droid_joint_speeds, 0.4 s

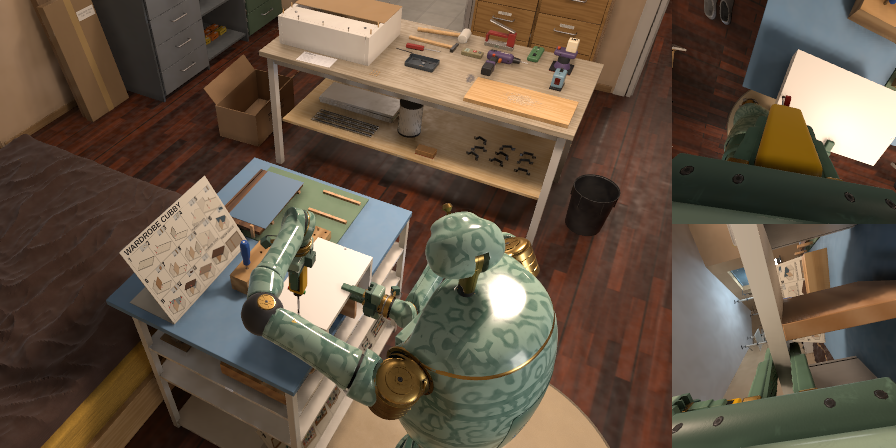R joints 62 33 -117 110 -23 -97 57, 475 -87 166, 96 27 1, 1 0 -100, 16. L joints 111 21 -99 88 -112 106 55, 502 82 339, 4 2 -100, 40 -92 0, 42. Torso joints 361. Base. Camera -299 798 1562, 49 -53 -69, -74 -68 0

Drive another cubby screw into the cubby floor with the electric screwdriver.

[0.00, 0.00, 0.00, 0.00, 0.00, 0.00, 0.00, 1.00, -0.01, 0.00, 0.00, 0.01, -0.01, -0.01, 0.02, 0.99, 0.000, 0.000, 0.000, 0.000]
